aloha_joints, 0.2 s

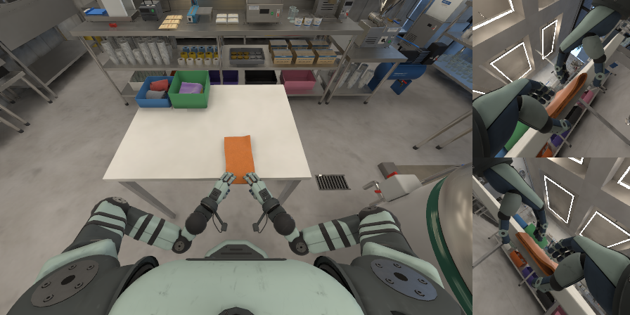R joints 42 43 60 123 -73 19 -154, 397 -51 805, 64 37 -67, 58 33 75, 56, tips 13 5 105, 18 73 105, 3 74 105, -11 74 102. L joints 47 36 54 121 -79 24 -154, 397 23 806, 64 -38 -67, -58 34 -74, 56, tips 13 -5 105, 18 -73 106, 4 -73 105, -10 -74 102. Torso joints 688. Base. Head 0 56. Camera 124 0 1409, 56 0 -83, 0 -100 0
[0.827, 0.623, 0.946, 2.112, -1.381, 0.425, -2.696, 0.69, 0.013, -0.005, 0.105, 0.018, -0.073, 0.106, 0.004, -0.073, 0.105, -0.010, -0.074, 0.102, 0.741, 0.758, 1.056, 2.147, -1.271, 0.336, -2.681, 0.69, 0.013, 0.005, 0.105, 0.018, 0.073, 0.105, 0.003, 0.074, 0.105, -0.011, 0.074, 0.102, 0.688, 0.000, 0.000, 0.000, 0.000, 0.976]

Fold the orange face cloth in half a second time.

[0.791, 0.625, 0.975, 2.074, -1.354, 0.398, -2.672, 0.69, 0.013, -0.006, 0.104, 0.018, -0.074, 0.106, 0.004, -0.074, 0.105, -0.010, -0.074, 0.102, 0.727, 0.746, 1.052, 2.105, -1.276, 0.313, -2.662, 0.69, 0.013, 0.005, 0.104, 0.018, 0.073, 0.105, 0.003, 0.074, 0.105, -0.010, 0.074, 0.102, 0.689, 0.000, 0.000, 0.000, 0.000, 0.976]
